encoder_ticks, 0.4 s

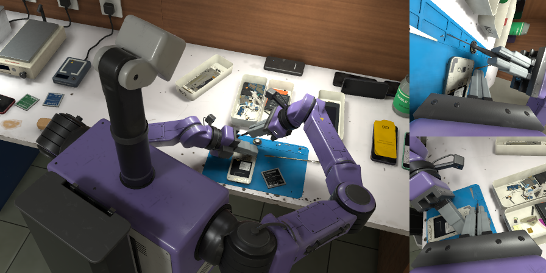R joints 73 27 97 74 96 74 -88, 549 14 63, -15 69 -71, 98 21 0, 7. L joints 24 36 128 115 20 44 84, 506 -10 33, 57 -67 -47, 23 -42 88, 0. Torso joints 613. Base. Camera -346 -445 1165, 54 39 -75, 58 -81 0
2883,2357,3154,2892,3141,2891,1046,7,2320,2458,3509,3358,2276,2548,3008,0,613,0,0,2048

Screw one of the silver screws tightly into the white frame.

2882,2359,3154,2901,3139,2886,1053,0,2320,2458,3509,3358,2276,2548,3008,0,613,0,0,2048
